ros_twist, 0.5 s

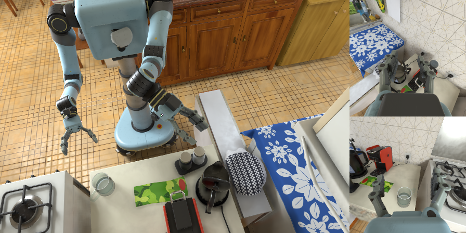R 588 -233 1067, 96 23 -13, 25 -96 14, 104. L 773 204 1319, 66 59 -46, 69 -72 7, 50. Camera 1100 77 1948, -54 10 -84, 22 97 -3

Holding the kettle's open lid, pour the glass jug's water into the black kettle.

right_twist: {linear: {x: -0.001, y: 0.000, z: -0.056}, angular: {x: 0.00, y: 0.00, z: 0.00}}
right_gripper: {position: 0.104}
left_twist: {linear: {x: 0.001, y: 0.002, z: -0.057}, angular: {x: 0.00, y: 0.00, z: 0.00}}
left_gripper: {position: 0.050}
